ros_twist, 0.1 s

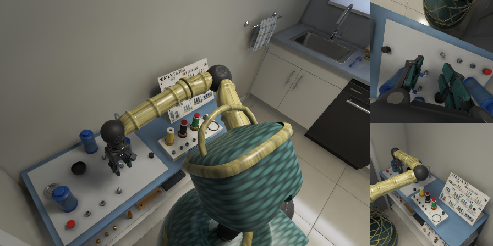R 498 150 171, 0 -1 -100, -34 94 -1, 46. Camera -1 203 986, 56 -39 -73, -46 -88 11

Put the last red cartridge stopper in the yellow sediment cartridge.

twist: {linear: {x: -0.084, y: 0.225, z: -0.022}, angular: {x: 0.00, y: 0.00, z: 0.00}}
gripper: {position: 0.046}
